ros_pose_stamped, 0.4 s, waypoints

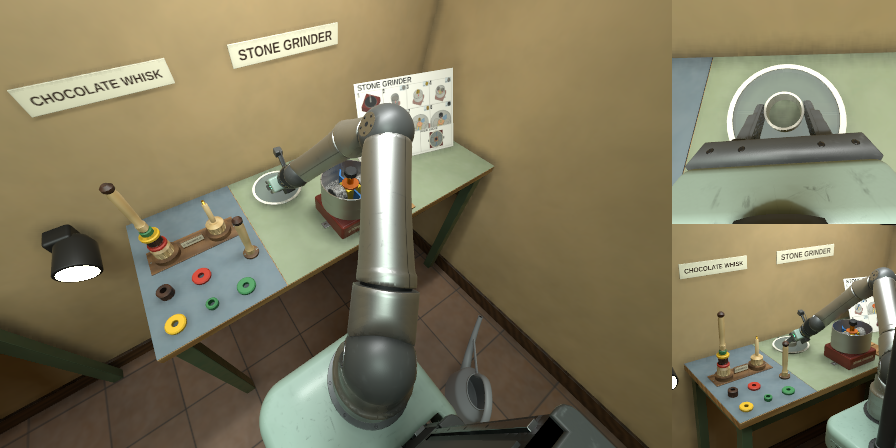R 725 -117 29, 73 7 -68, 10 -100 0, 55. Camera -4 108 700, 52 -35 -78, -55 -83 0
pose: {position: {x: 0.7248, y: -0.1169, z: 0.0286}, orientation: {x: -0.917, y: -0.043, z: -0.397, w: 0.021}}
gripper: {position: 0.0551}

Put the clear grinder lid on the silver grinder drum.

pose: {position: {x: 0.6913, y: -0.1379, z: 0.1515}, orientation: {x: -0.917, y: -0.043, z: -0.397, w: 0.020}}
gripper: {position: 0.0450}
